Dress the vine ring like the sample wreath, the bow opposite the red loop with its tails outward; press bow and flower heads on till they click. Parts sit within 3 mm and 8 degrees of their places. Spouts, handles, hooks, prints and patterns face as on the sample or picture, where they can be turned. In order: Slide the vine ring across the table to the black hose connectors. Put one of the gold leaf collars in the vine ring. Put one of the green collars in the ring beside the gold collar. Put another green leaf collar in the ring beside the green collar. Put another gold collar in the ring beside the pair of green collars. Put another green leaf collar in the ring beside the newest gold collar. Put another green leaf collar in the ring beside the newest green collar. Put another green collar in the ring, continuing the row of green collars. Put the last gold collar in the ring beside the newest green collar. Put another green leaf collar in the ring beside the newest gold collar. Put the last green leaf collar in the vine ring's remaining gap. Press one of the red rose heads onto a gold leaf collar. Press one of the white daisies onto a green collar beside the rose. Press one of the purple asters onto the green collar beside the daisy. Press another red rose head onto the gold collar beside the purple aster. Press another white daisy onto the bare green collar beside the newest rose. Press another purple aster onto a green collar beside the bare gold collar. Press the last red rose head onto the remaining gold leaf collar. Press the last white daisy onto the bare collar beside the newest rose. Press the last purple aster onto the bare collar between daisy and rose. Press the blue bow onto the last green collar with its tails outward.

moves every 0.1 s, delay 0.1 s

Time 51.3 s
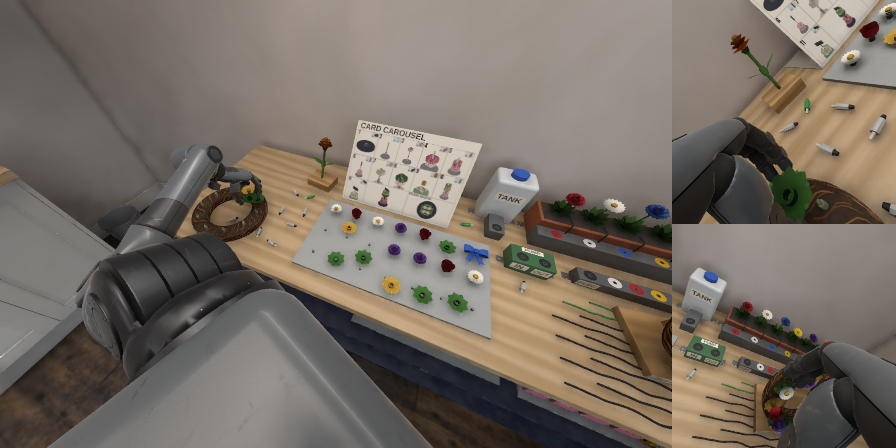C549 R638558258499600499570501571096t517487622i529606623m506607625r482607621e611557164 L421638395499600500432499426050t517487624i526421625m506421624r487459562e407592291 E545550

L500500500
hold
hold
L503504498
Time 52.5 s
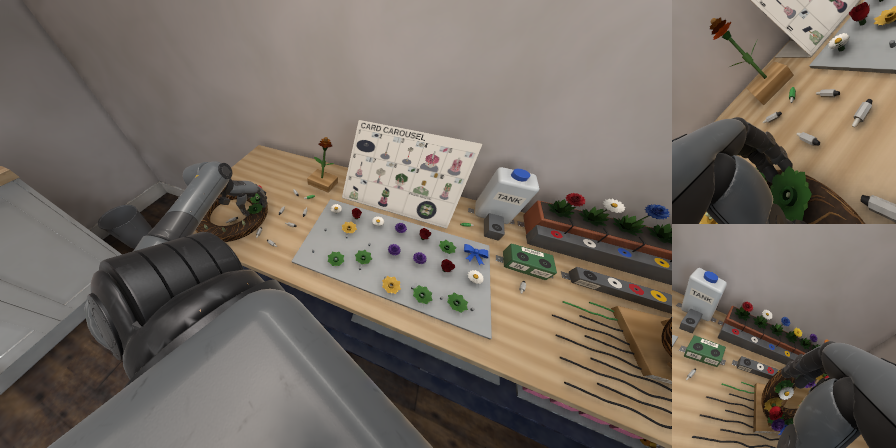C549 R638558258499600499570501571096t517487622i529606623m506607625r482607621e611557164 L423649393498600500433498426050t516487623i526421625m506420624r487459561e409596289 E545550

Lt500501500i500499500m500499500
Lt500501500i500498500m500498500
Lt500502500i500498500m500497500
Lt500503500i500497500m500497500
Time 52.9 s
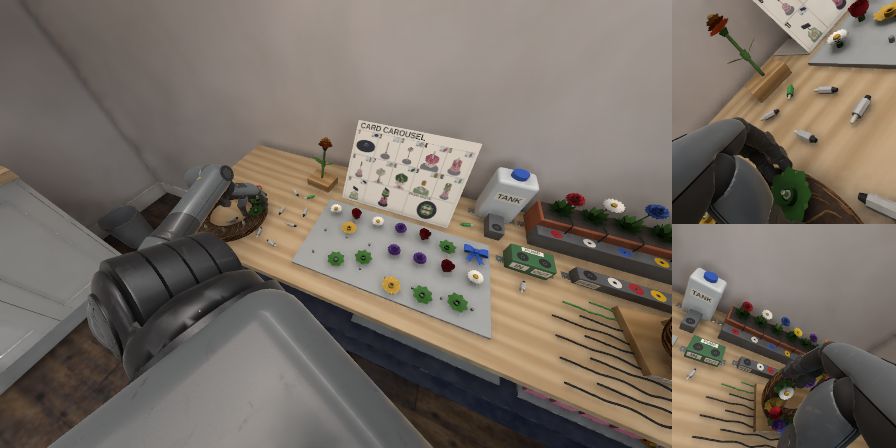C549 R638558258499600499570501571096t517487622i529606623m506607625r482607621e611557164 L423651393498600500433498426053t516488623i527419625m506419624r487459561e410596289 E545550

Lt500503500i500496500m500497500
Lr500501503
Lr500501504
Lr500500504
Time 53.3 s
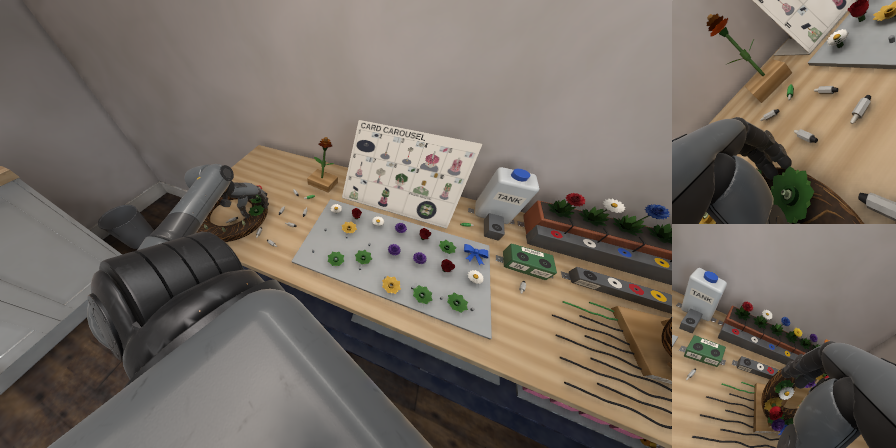C549 R638558258499600499570501571096t517487622i529606623m506607625r482607621e611557164 L423651393498600500433498426059t516491623i527416625m506416624r487459562e410596289 E545550

Lr500500503
hold
hold
L500494500500499500500
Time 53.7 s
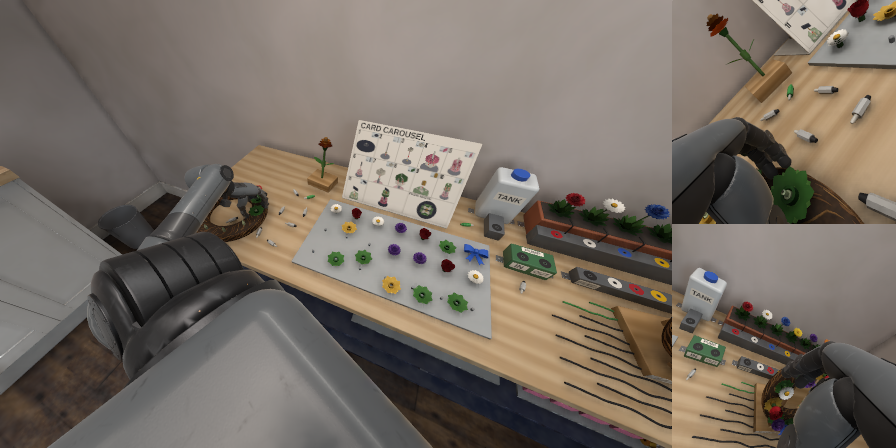C549 R638558258499600499570501571096t517487622i529606623m506607625r482607621e611557164 L423651393498600500433498426059t516491623i527415625m506416624r487460566e410596289 E545550

L501487499
L503479499500496500500
L508472498500493500500
L520469496500489500500
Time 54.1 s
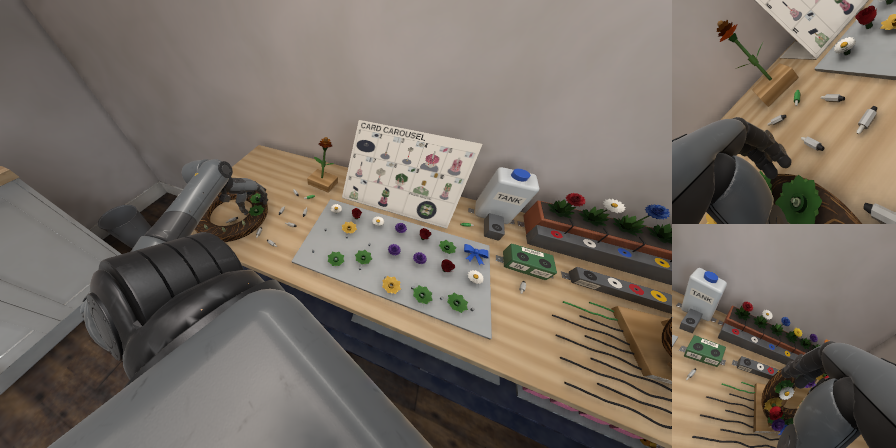C549 R638558258499600499570501571096t517487622i529606623m506607625r482607621e611557164 L425644393498600500436499423059t516491623i527415625m506416624r487460566e408595288 E545550

L531470493499487500500t500502500i500498499m500498500
L540477491499485499500
L545484491500483499500i500499500
L545491492500483500500
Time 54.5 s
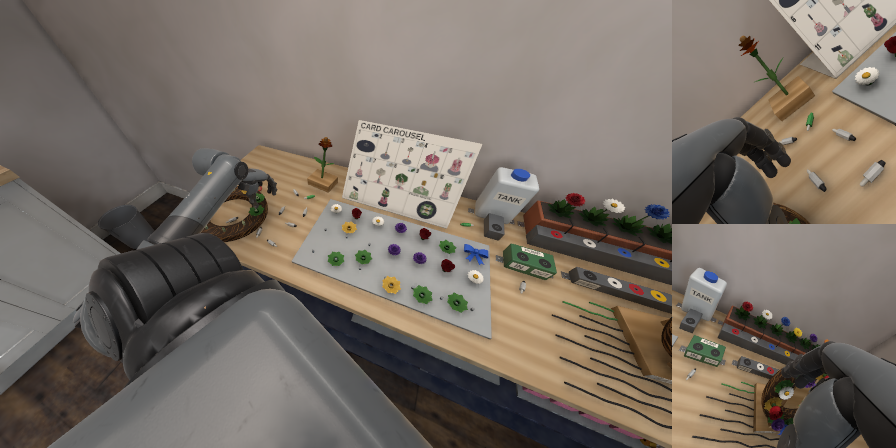C549 R638558258499600499570501571096t517487622i529606623m506607625r482607621e611557164 L439633390498600500453499412062t516493623i527414624m506414624r487460566e408596284 E545550

L544496492500483500500
L542499492500483499500
L542500492500482499500
L541500492500483500500
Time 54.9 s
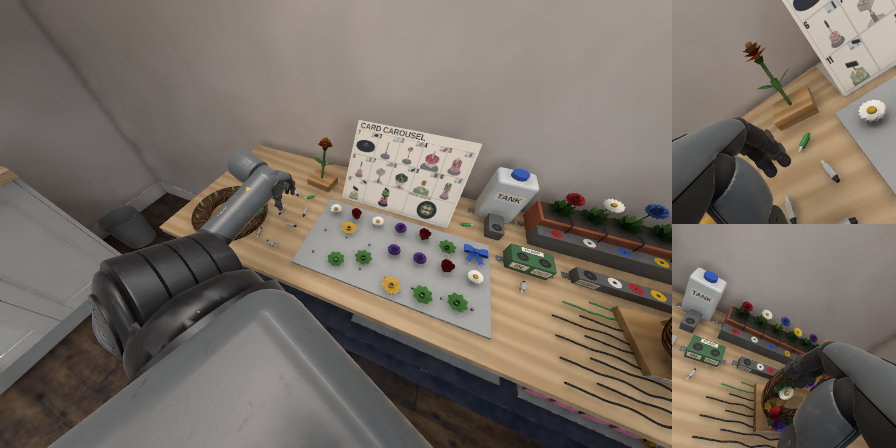C549 R638558258499600499570501571096t517487622i529606623m506607625r482607621e611557164 L458631387499600500478500402063t516493623i527414625m506414624r487460566e414603284 E545550

L541500493500483500500
L541500493500483500500
L541500492500483500500
L542501492500483500500
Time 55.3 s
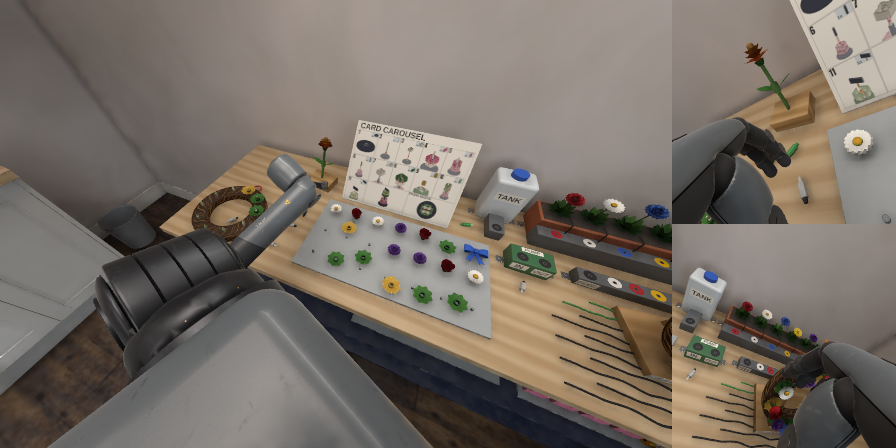C549 R638558258499600499570501571096t517487622i529606623m506607625r482607621e610557164 L478631383499600500507501400063t516493623i527414625m506414624r487460566e428612291 E545550

L543502492500483500500
L544506492499483500500
L544511492499483500500
L543518492500484500500e538508511
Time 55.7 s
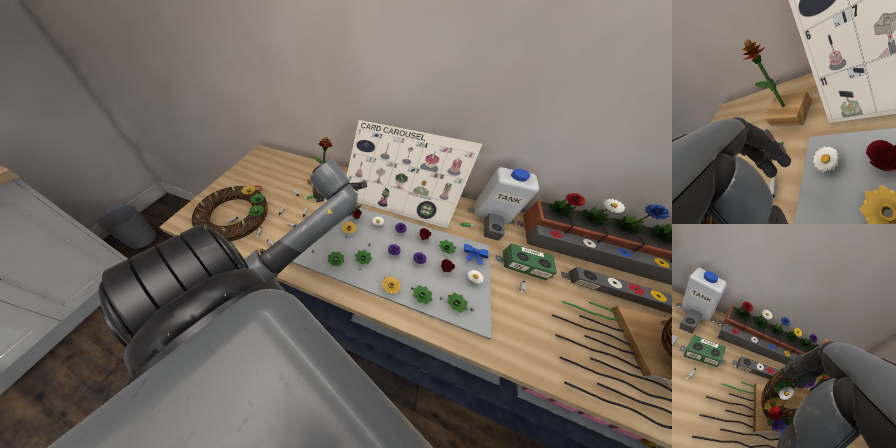C549 R638558258499600499570501571096t517487622i529606623m506607625r482607621e611557164 L495633380499600500530501405063t516493623i527414625m506414624r487460566e440616296 E545550

L539525492500485500500e534506506
L527528494500488500500
L516528497500491500500
L507523499500494500500
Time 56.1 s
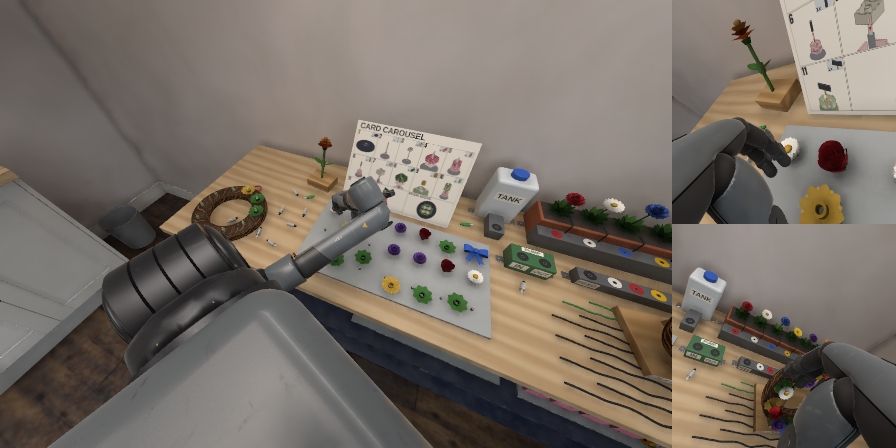C549 R638558258499600499570501571096t517487622i529606623m506607625r482607621e610557164 L509643377498600501549501413063t516493623i527414625m506414624r487460566e455618299 E545550

L503516499500496500500
L500508500
hold
L499500500
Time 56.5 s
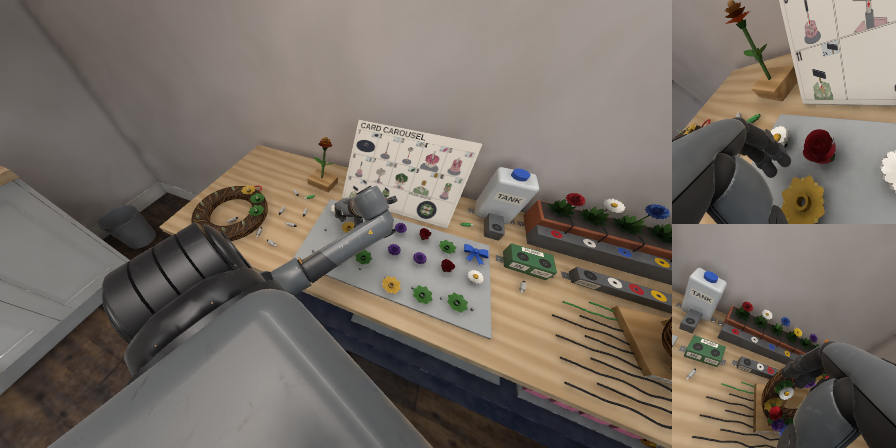C549 R638558258499600499570501571096t517487622i529606623m506607625r482607621e610557164 L511649377498600501553502415063t516493623i527414625m506414624r487460566e458619298 E545550

hold
L500501500
L500506500
L501512500
L501515501
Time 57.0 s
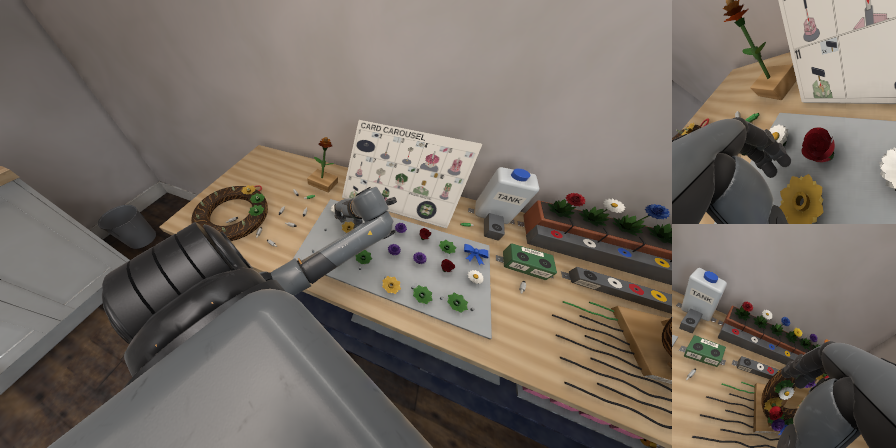C549 R638558258499600499570501571096t517487622i529606623m506607625r482607621e610557164 L511652377498600501553501415063t516493623i527414625m506414624r487460566e458619297 E545550

L500513500
L500508500
hold
hold
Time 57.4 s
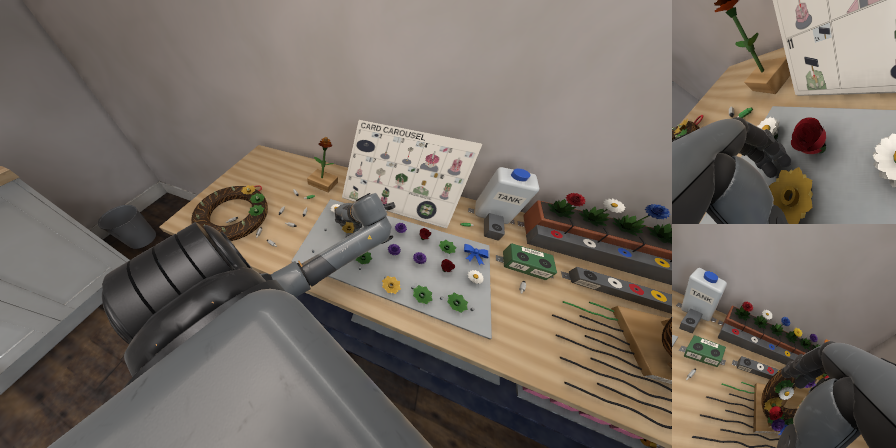C549 R638558258499600499570501571096t517487622i529606623m506607625r482607621e610557164 L511655377498600501553501415063t516493623i527414625m506414624r487460566e458620297 E545550

Lt501496500i500503500m500503500
Lt501493500i500505500m500505500
Lm500505500
Lt500495500i500505500m500505500
Lt500496500i500505500m500505500
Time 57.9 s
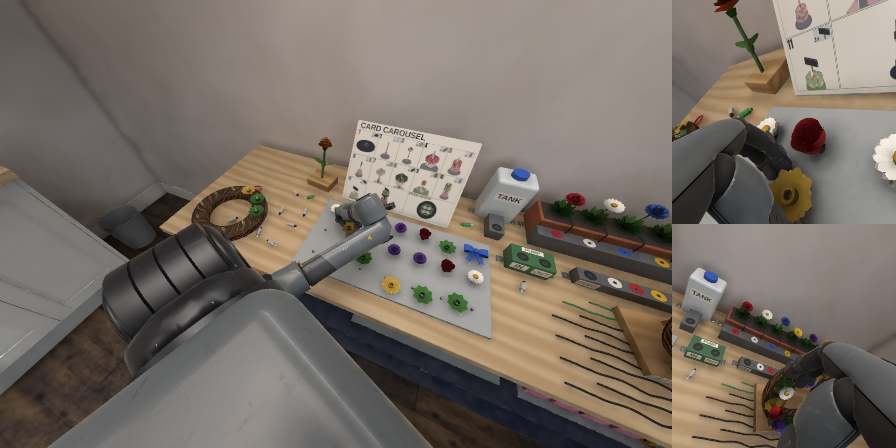C549 R638558258499600499570501571096t517487622i529606623m506607625r482607621e610557164 L511655377498600501553501415053t517488623i527418625m506418624r487460566e458620297 E545550

Lt500499500i500501500m500501500
Lt500496500r500500499
Lr500500497
Lt500495500i500502500m500502500
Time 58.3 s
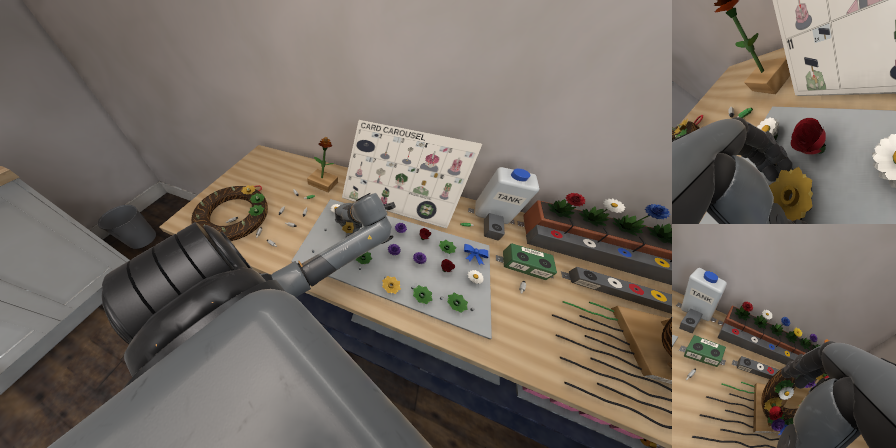C549 R638558258499600499570501571096t517487622i529606623m506607625r482607621e610557164 L511655377498600501553501415051t517487623i527420625m506419625r487460566e458620297 E545550

Lr500500497
Lm500503500r500499498
Lr500499498
hold
L500499500
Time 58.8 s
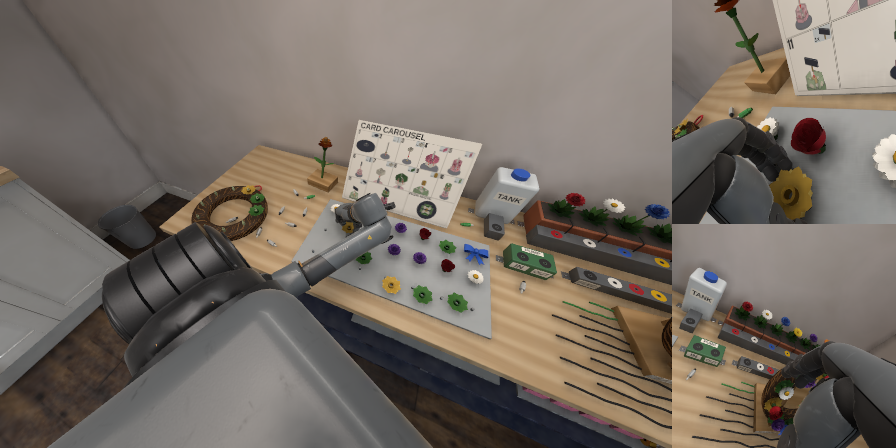C549 R638558258499600499570501571096t517487622i529606623m506607625r482607621e610557164 L511655377498600501553501415050t517486623i527420625m506419625r487459561e458620297 E545550

L500494500
L499487500
L496478500
L491471500500501500500e493497505
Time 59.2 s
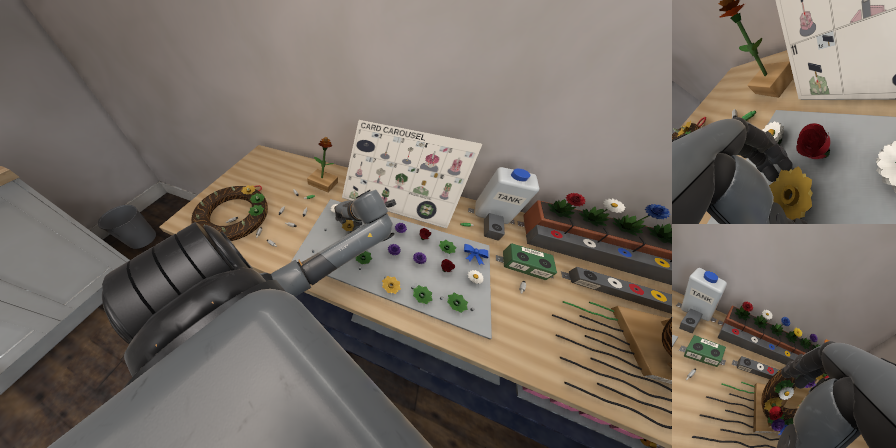C549 R638558258499600499570501571096t517487622i529606623m506607625r482607621e610557164 L510652377498600501553501415050t517486623i527420625m506419625r487459561e458620297 E545550

L480467500e485497504
L468468500500502500500
L458474500
L452482500499502500500
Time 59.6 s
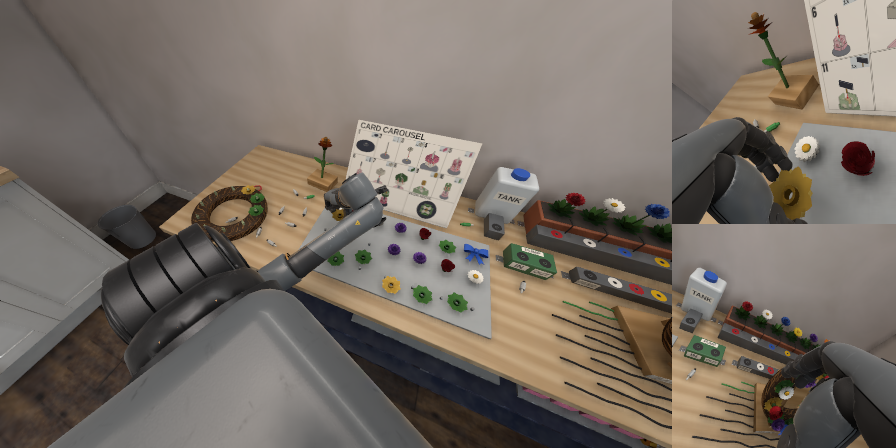C549 R638558258499600499570501571096t517487622i529606623m506607625r482607621e610557164 L498637377499600501551501414050t517486623i527420625m506419625r487459561e449618297 E545550

L449489500499502500500
L448495500500502500500
L448498501500502501500e466492480
L448499501500502501500e467490479
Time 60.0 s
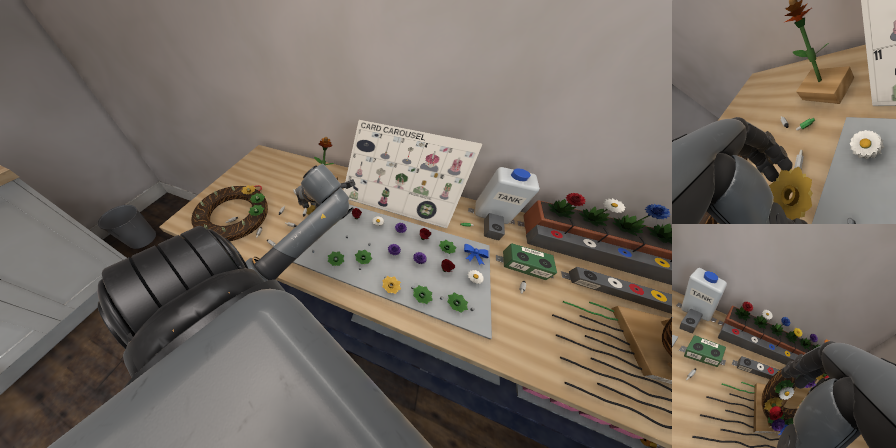C549 R638558258499600499570501571096t517487622i529606623m506607625r482607621e610557164 L478634377499600500548501413050t517486623i527420625m506419625r487459561e439617291 E545550

L448500500500502500500e471490477
L448500500500502500500e474490476
L448500500501502501500e476489477
L449500500501502501500
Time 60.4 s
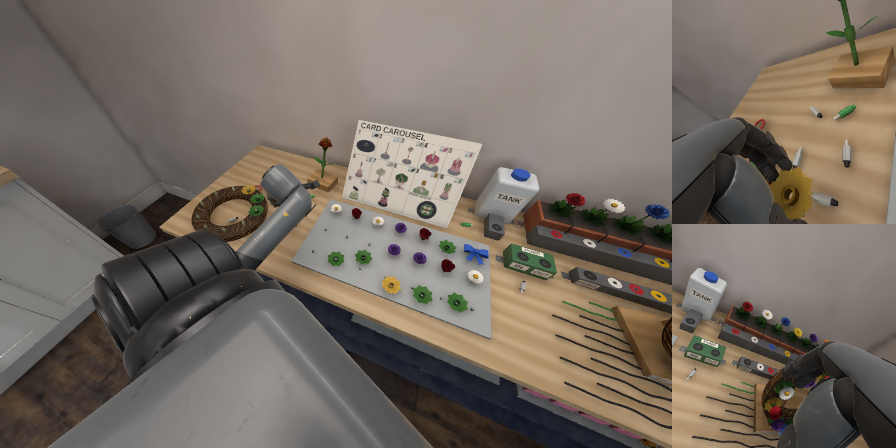C549 R638558258499600499570501571096t517487622i529606623m506607625r482607621e611557164 L453633377498600500545501411050t517486623i527420625m506419625r487459561e423611279 E545550

L448500500500502500500
L448501500500502500500
L449502501500502500500
L450503501500502500500
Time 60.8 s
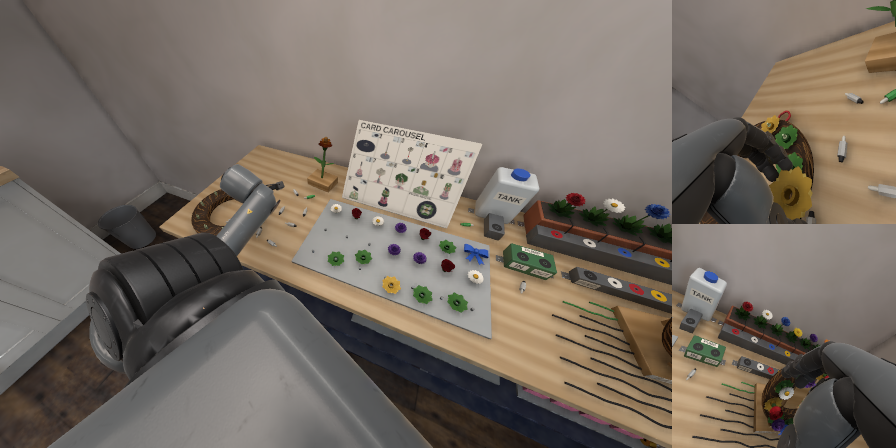C549 R638558258499600499570501571096t517487622i529606623m506607625r482607621e611557164 L433634377498600500542501409050t517486623i527420625m506419625r487459561e418608272 E545550

L457504500
L466506500501501501500e491491491
L477507500
L486507500
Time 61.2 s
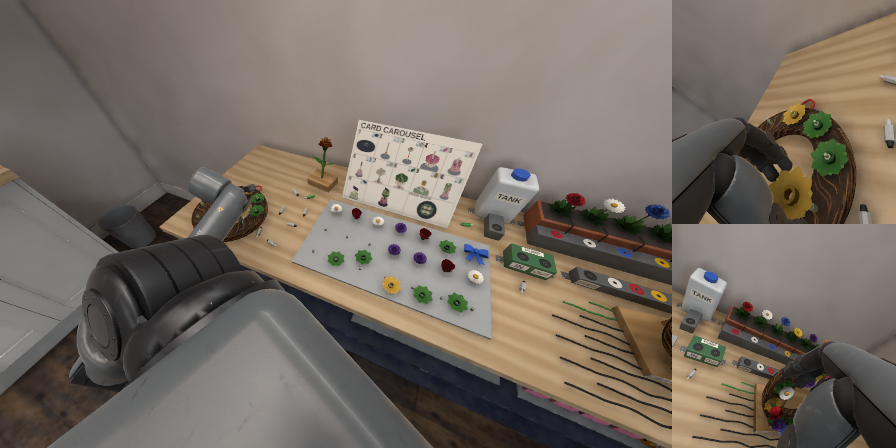C549 R638558258499600499570501571096t517487622i529606623m506607625r482607621e611557164 L415636377498600500540501408050t517486623i527420625m506419625r487459561e413604267 E545550

L495505500
Lt501496500
hold
hold
